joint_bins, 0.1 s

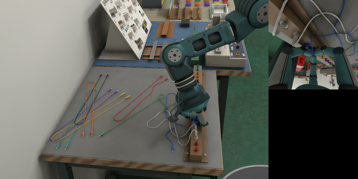R joints -23 20 56 28 -94 93, 354 139 31, -23 -33 -91, 44 -88 21, 0, tips 0 -9 136, 9 5 136, -5 3 135. Torso joints 833. Base. Camera 390 978 677, 16 -83 -54, -99 -16 -6

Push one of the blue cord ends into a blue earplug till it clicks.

128 130 124 128 130 127 0 128 128 128 128 128 128 129 127 127 128 128 128 128
